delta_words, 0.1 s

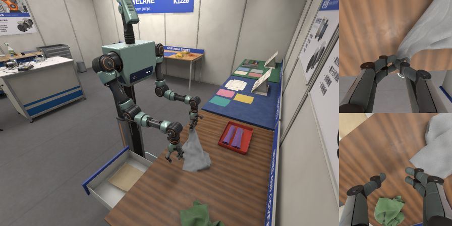R 20 763 643, 0 100 0, 85 0 52, 42, tips 0 -30 146, 12 29 147, -12 29 147. L 188 801 1023, 0 100 0, -64 0 -77, 0, tips 0 6 144, 12 -6 146, -12 -5 145. Base. Camera 1716, -1 55 84, 100 2 0

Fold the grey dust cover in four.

R right 0 open 1t500500500i500500500m500500500 L left 4 near 3t500477486i500518490m500515492 B502504500
